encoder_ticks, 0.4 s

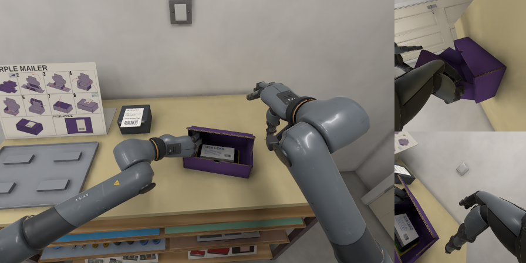R joints 20 24 -23 134 10 -77 17, 560 -96 1110, 48 6 -87, 78 42 46, 96, tips 17 -13 122, 29 104 124, 6 107 125, -18 108 121. L joints 7 50 -35 124 28 -24 -57, 571 111 960, 90 -5 -42, 4 100 -3, 0, tips 18 -44 120, 24 -57 124, 6 -57 123, -13 -56 122. Torso joints 686. Base. Camera 130 13 1444, 70 11 -70, 15 -99 0
2275,2323,1787,3573,2162,1174,2237,96,17,-13,122,29,104,124,6,107,125,-18,108,121,2125,2614,1653,3461,2370,1773,1404,0,18,-44,120,24,-57,124,6,-57,123,-13,-56,122,686,0,0,2048

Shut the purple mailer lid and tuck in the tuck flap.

2420,2190,1672,3436,1979,998,2438,96,17,-13,122,29,105,124,6,107,125,-18,107,121,2130,2614,1650,3455,2372,1769,1404,0,22,-66,108,22,-37,114,6,-53,121,-13,-55,120,686,0,0,2048
